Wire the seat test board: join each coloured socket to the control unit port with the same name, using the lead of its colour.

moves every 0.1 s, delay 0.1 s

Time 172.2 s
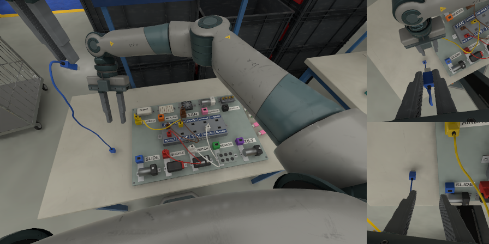C557 R435626332498585448600499494044e520554350 L433557333500600500598500480019e372482274 E489557

R492520495 L502514498
hold
hold
hold
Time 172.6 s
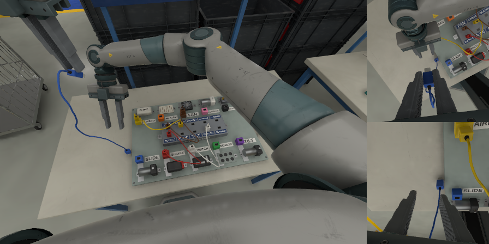C558 R431633331497585447600500493044e516560348 L433562333500600500598500480019e371484276 E489557

hold
hold
hold
R502499499
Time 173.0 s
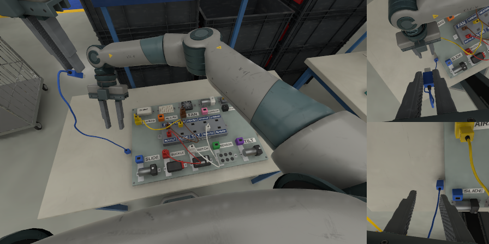C557 R431633331497585447600500493044e516560348 L433562333500600500598500480019e371485276 E489557

R503498499 L502499499
hold
hold
hold
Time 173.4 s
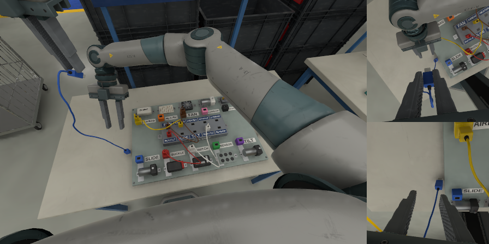C557 R432633331497585447600500493044e516560348 L433562333500600500598500480019e371485276 E489557

R501499499
hold
hold
hold
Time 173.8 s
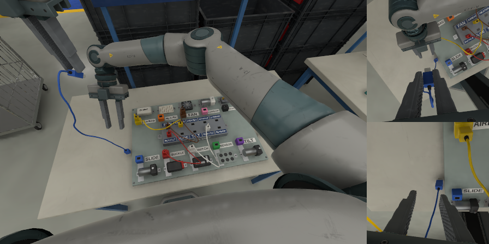C557 R432633331497585447600500493044e516560348 L433562333500600500598500480019e371485276 E489557

R504506495500499500500
R508513490500496499500
R513525483501493498500
R516533478501490497500
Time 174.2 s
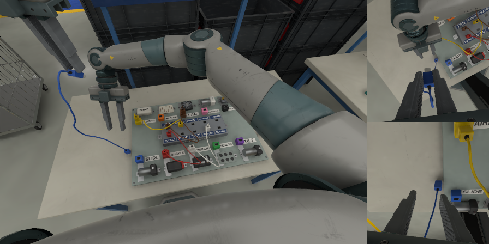C557 R432634330497585447600499494044e516561348 L433562333500600500598500480019e371485276 E489557

R516539474501489497500
R515541473501488497500
R512540474501491498500
R509536477501494499500
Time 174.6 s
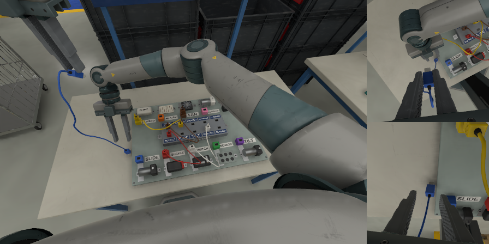C557 R437648322507585448600496507044e514567347 L433562333500600500598500480019e371485276 E489557

R506529481
R505522485500498500500
R503513490
hold
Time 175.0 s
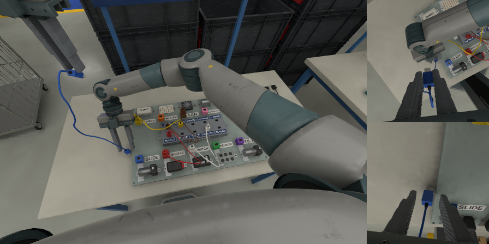C557 R439657316510585449599495511044e513573345 L433562333500600500598500480019e371485276 E489557

hold
R502500499500500500460
R502499499500500500460
R502499499500500500471
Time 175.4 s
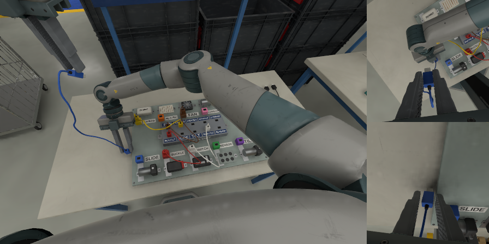C557 R439658316510585449599495512019e513574344 L433562333500600500598500480019e371485276 E489557

hold
hold
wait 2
R502488500
R504475500 L501500497500499501500
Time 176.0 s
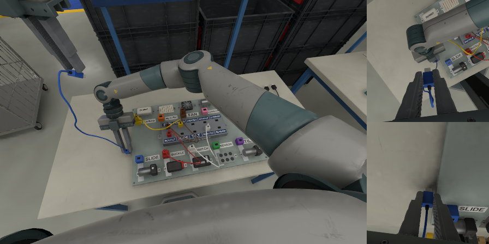C557 R439658315510585449599495512019e513574344 L433562333500600500598500480019e371485276 E489557

R506457501 L501504490498498501500
R508442501 L501510481496497501500
R510433502499499500500 L500518467492496501500
R513429503 L500525456490494501500
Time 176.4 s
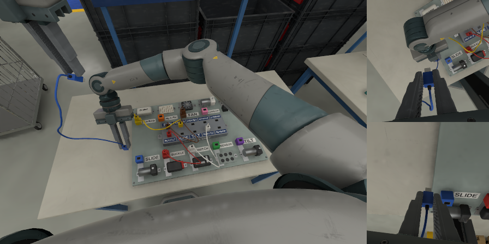C557 R441645316510586449599495511019e516567347 L433564330500600497598500482019e371485276 E489557

R519430505498498500500 L501532450488493501500e493508500
R527433507 L503538449487493502500
R538441511499498500500e538464514 L508544455486493501500
R549451515499498501500e547469515 L512550463486493501500
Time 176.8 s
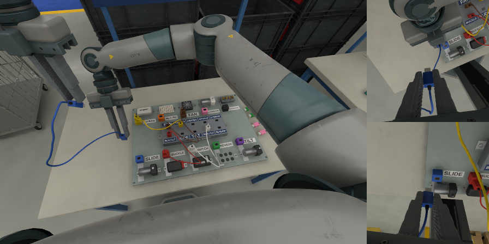C557 R447624318510585448599496513019e522554351 L433574315499599485599499489019e369487275 E489557

R558463518e553475514 L517554475486492501500
R564474520498498500500 L520557484487492500500e513528545
R568484520 L522559492487492500500e510541552
R569492521 L524559497487492499500e511546554
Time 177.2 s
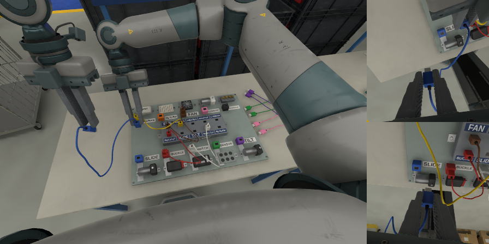C557 R464611324511585448599497515019e539544356 L438591307500595470600499497019e371492284 E489557

R570501520499498500500 L524561500487492499500e515552553
R569508520499498500500 L525560503488493499500
R564520519499498500500 L525560504488493499500
R557534517 L524560504488493499500
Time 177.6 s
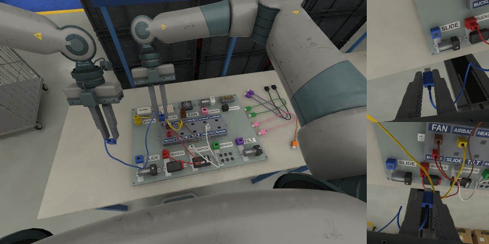C558 R485612330511584447599497516019e559543358 L445610307504590456600499506019e375507301 E489557

R543549512499499500500 L522561504488492498500e515565536
R529559508499498500500 L519561503488492498500e510571529
R517561504 L514558501489493498500e506568521
R509557501 L509553499491494498500e506558515
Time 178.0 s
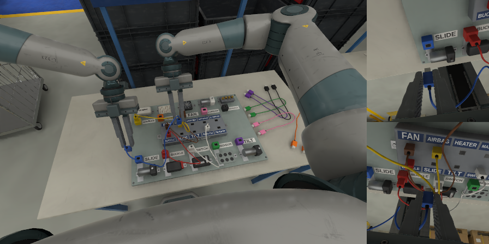C558 R498628335512583446598498518019e571551357 L451630309509583444599499514019e380526313 E489557

R505547500 L505543498
R503535499 L503532497
R502522499 L502519498
L501509498
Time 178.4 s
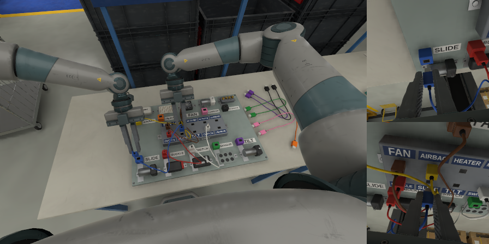C558 R500642335512583446598498518019e572560356 L453643309513579440598498518019e382541317 E489557

hold
hold
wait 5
R500500499
hold
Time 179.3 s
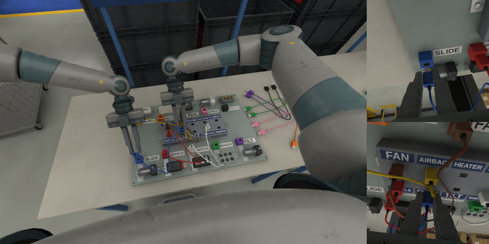C558 R500645335512583446598498518019e571562356 L453645309513579440598498518019e382543317 E489557

hold
R500502498 L501503499
R501506498 L501506499500499500500
R501508498 L501509499
R501509499 L501509499
R500508499 L500508499
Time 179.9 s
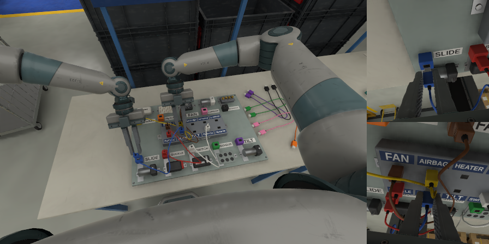C558 R500646335512583446598498518019e571563356 L453647309513579440598498519019e383544318 E489557

R500507499 L500507499500500501500
R500506499
hold
hold
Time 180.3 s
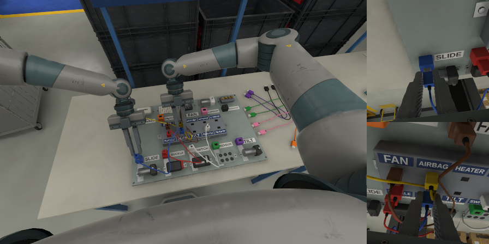C557 R500647335512583446598497519019e570564357 L453649309513579439598499519019e383546318 E489557

R501502497497500501500 L501499497
R501498496493500501500 L502495496500500500500
R502494494490500501500 L503492495
R502490492489500500500 L503488494499500501500
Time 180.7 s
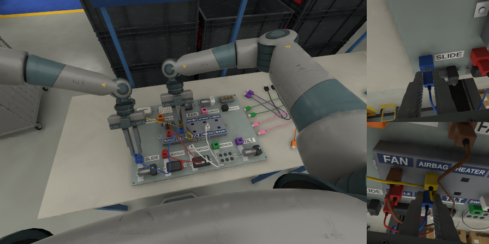C557 R500647335512582443598498519019e570565356 L453648309512579440598499519019e383546318 E489557

R502490492491500500500
L502493496
hold
hold
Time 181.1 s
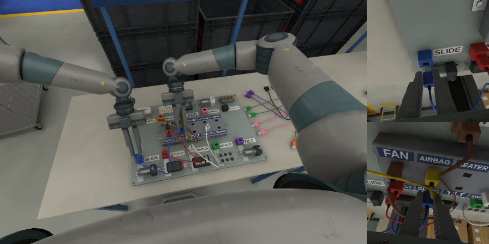C558 R500645333512576436598500519019e570567356 L454646307512578439598500519019e383544318 E489557

hold
hold
R500500500504500500500 L499501500
R500501502508500500500 L498502500
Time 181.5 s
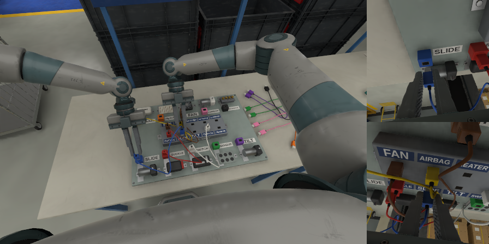C558 R500645333512575435598500519019e570567356 L454646307512578439598500519019e383544318 E489557

R500502503511500500500 L498503501
R500502503511500500500 L498504501
R500502502508500500500 L499504501
R500502501 L499505500
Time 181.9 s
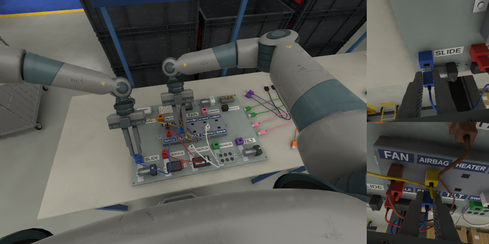C558 R500646334512581443598498519019e571564356 L453646308512578439598500519019e383544318 E489557

R500505500 L500507500
R500509500 L500510499
R501515499 L501515499e502517502
R501518499 L501521499e499526499
